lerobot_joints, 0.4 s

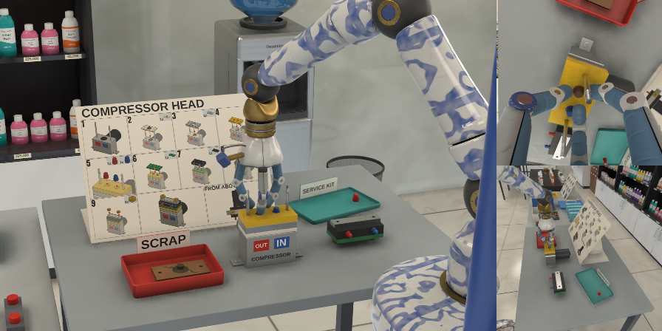R joints -14 31 7 96 -5 52 49, 519 158 129, 1 -1 -100, 90 -43 1, 20, tips 0 -18 147, 16 9 147, -15 9 146. Torso joints 540. Base. Camera -753 1001 797, 79 -50 -36, -54 -84 1
{"j1.pos": -14.4, "j2.pos": 31.3, "j3.pos": 6.7, "j4.pos": 96.5, "j5.pos": -5.4, "j6.pos": 52.1, "j7.pos": 48.9, "grip.pos": 14, "thumb_x.pos": 0.0, "thumb_y.pos": -18.1, "thumb_z.pos": 146.7, "index_x.pos": 16.0, "index_y.pos": 8.9, "index_z.pos": 146.6, "middle_x.pos": -15.4, "middle_y.pos": 9.0, "middle_z.pos": 146.4, "t1.pos": 539.5, "forward.pos": 0.0, "left.pos": 0.0, "turn_left.pos": 0.0}

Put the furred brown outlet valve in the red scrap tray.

{"j1.pos": -14.5, "j2.pos": 32.2, "j3.pos": 6.5, "j4.pos": 96.9, "j5.pos": -5.5, "j6.pos": 50.9, "j7.pos": 49.0, "grip.pos": 14, "thumb_x.pos": 0.0, "thumb_y.pos": -17.5, "thumb_z.pos": 146.9, "index_x.pos": 16.0, "index_y.pos": 8.8, "index_z.pos": 146.7, "middle_x.pos": -16.0, "middle_y.pos": 8.9, "middle_z.pos": 147.0, "t1.pos": 539.5, "forward.pos": -0.2, "left.pos": 0.0, "turn_left.pos": 0.0}
